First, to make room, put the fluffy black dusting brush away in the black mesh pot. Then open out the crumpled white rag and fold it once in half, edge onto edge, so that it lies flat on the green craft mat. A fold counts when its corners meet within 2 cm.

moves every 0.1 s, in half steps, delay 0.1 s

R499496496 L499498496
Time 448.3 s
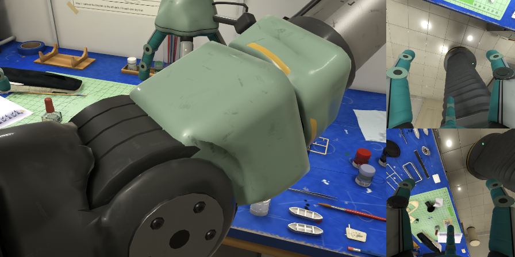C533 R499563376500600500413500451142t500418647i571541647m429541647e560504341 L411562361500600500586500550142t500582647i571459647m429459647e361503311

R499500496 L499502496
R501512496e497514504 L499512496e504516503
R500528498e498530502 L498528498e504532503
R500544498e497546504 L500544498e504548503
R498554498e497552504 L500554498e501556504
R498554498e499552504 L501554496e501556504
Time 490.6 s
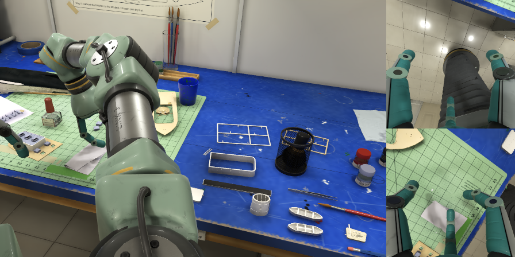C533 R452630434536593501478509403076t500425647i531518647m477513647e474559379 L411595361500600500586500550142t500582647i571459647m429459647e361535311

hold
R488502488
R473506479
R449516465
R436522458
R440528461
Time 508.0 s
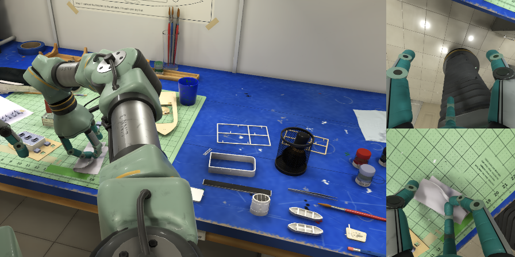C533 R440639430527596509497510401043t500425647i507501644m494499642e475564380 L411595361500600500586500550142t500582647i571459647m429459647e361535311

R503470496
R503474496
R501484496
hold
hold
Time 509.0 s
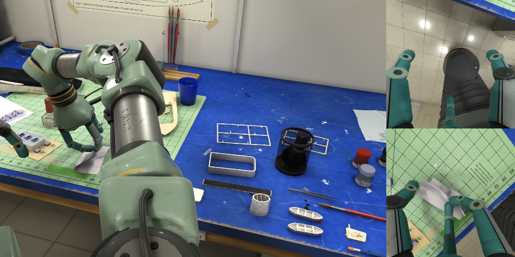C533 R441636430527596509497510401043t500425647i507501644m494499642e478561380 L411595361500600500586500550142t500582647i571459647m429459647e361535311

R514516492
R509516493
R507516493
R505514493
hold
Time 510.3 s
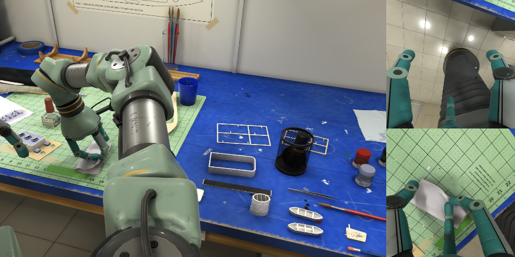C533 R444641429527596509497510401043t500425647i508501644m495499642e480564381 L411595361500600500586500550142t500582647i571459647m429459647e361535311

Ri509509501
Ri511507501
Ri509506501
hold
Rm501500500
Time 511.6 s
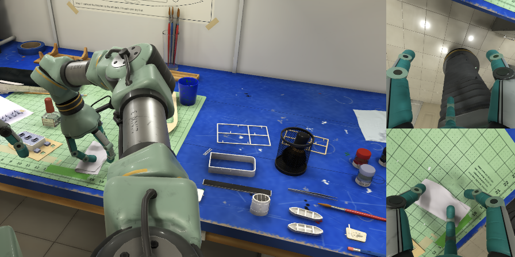C533 R444638429527596509497510401081t500442647i544525647m468519648e482560380 L411595361500600500586500550142t500582647i571459647m429459647e361535311

R529428428t500478500i523513499m469518498
R536432411t500484500m480511498
R537438405t500493500
R534444408
R527458428
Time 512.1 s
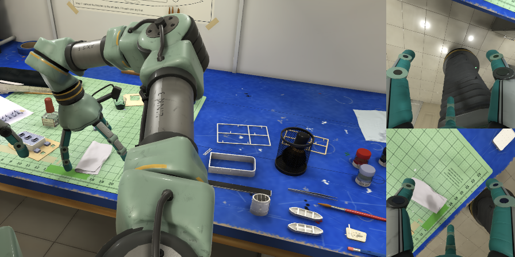C533 R451623412527596510497511401142t500417647i571541646m429541647e499547378 L411594360500600500586500550142t500582647i571459647m429459647e361535311

R519470450
R508484475
R502492488500500498500
hold
hold
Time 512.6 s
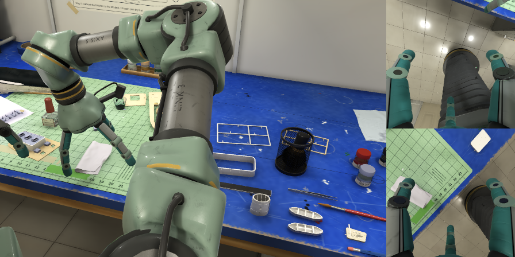C533 R454618403527596509497510401142t500418647i571541646m429541647e503544377 L411595361500600500586500550142t500582647i571459647m429459647e361535311

R500496498
hold
hold
hold
hold
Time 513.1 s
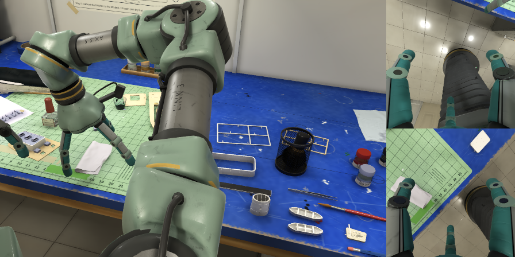C533 R454618403528596509498510401142t500418647i571541646m429541647e503544377 L411595361500600500586500550142t500582647i571459647m429459647e361535311

hold
hold
hold
hold
hold
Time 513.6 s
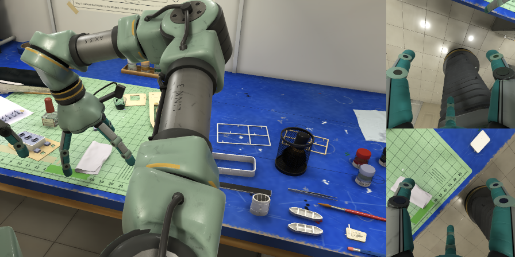C533 R454618404528596509498510401142t500418647i571541646m429541647e503544377 L411595361500600500586500550142t500582647i571459647m429459647e361535311

done
